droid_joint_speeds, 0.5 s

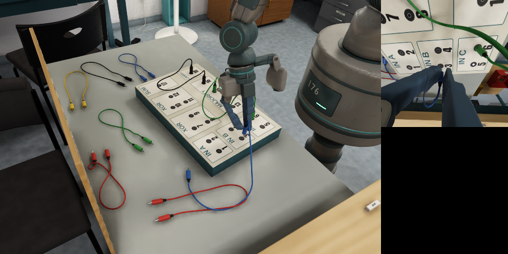R joints 6 42 124 49 27 -136, 449 40 845, -4 36 -93, -99 11 9, 10. Torso joints 234. Base. Camera 822 519 1402, -28 -66 -70, -93 37 3

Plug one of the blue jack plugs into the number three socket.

[0.00, 0.03, -0.01, 0.04, -0.02, -0.05, 1.00, 0.000, 0.000, 0.000, 0.000]
